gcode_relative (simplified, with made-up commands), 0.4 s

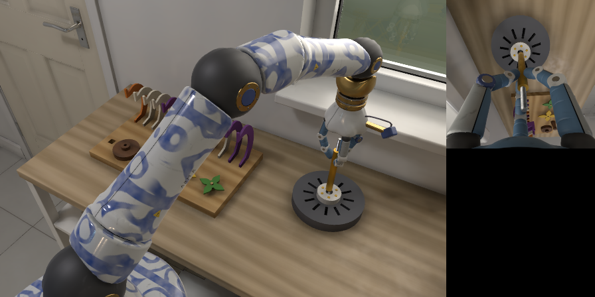R 612 -188 170, 0 1 -100, -81 58 0, 10, tips 0 -10 146, 12 7 147, -12 7 146. Base. Camera -86 -327 816, 62 39 -68, 52 -85 -2

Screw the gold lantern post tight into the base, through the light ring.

G91 G1 X0.9 Y-1.7 Z-6.6 A0.0 B0.0 C0.0 S0.0
